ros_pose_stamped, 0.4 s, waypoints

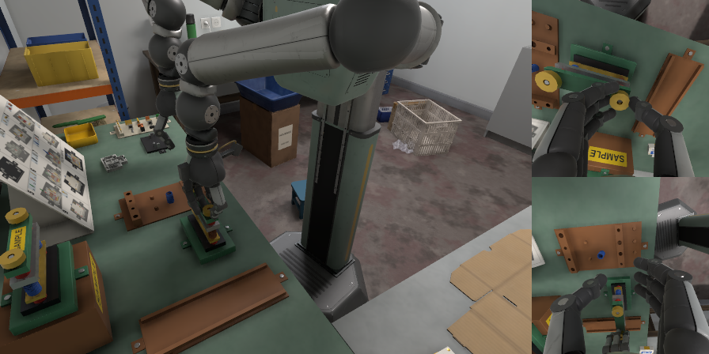R 422 -143 184, 0 -1 -100, -98 21 0, 39, tips 0 -29 145, 23 28 147, 0 28 147, -23 28 147. L 491 87 140, 0 -2 -100, 1 100 -2, 24, tips 0 20 145, 23 -11 145, 0 -21 147, -23 -13 145. Base. Camera 750 564 600, -54 -61 -58, -75 66 0
right_pose: {position: {x: 0.4224, y: -0.1434, z: 0.1845}, orientation: {x: 0.627, y: -0.779, z: 0.003, w: 0.001}}
right_gripper: {position: 0.0388}
right_thumb: {thumb_x: 0.0000, thumb_y: -0.0289, thumb_z: 0.1447}
right_index: {index_x: 0.0230, index_y: 0.0276, index_z: 0.1467}
right_middle: {middle_x: 0.0000, middle_y: 0.0276, middle_z: 0.1467}
right_ring: {ring_x: -0.0230, ring_y: 0.0276, ring_z: 0.1467}
left_pose: {position: {x: 0.4910, y: 0.0868, z: 0.1400}, orientation: {x: 0.005, y: 1.000, z: -0.011, w: 0.002}}
left_gripper: {position: 0.0236}
left_thumb: {thumb_x: 0.0000, thumb_y: 0.0203, thumb_z: 0.1450}
left_index: {index_x: 0.0230, index_y: -0.0108, index_z: 0.1447}
left_middle: {middle_x: 0.0000, middle_y: -0.0210, middle_z: 0.1474}
left_ring: {ring_x: -0.0230, ring_y: -0.0126, ring_z: 0.1448}
base: {forward: 0.0000, left: 0.0000, turn_left: 0.000}

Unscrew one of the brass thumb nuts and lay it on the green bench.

right_pose: {position: {x: 0.4230, y: -0.1433, z: 0.1847}, orientation: {x: 0.627, y: -0.779, z: 0.003, w: 0.001}}
right_gripper: {position: 0.0387}
right_thumb: {thumb_x: 0.0000, thumb_y: -0.0291, thumb_z: 0.1448}
right_index: {index_x: 0.0230, index_y: 0.0274, index_z: 0.1467}
right_middle: {middle_x: 0.0000, middle_y: 0.0274, middle_z: 0.1467}
right_ring: {ring_x: -0.0230, ring_y: 0.0274, ring_z: 0.1467}
left_pose: {position: {x: 0.4903, y: 0.0854, z: 0.1397}, orientation: {x: -0.456, y: 0.890, z: -0.010, w: 0.009}}
left_gripper: {position: 0.0087}
left_thumb: {thumb_x: 0.0000, thumb_y: 0.0103, thumb_z: 0.1419}
left_index: {index_x: 0.0230, index_y: -0.0111, index_z: 0.1447}
left_middle: {middle_x: 0.0000, middle_y: -0.0081, middle_z: 0.1435}
left_ring: {ring_x: -0.0230, ring_y: -0.0130, ring_z: 0.1448}
base: {forward: -0.0001, left: -0.0002, turn_left: -0.001}
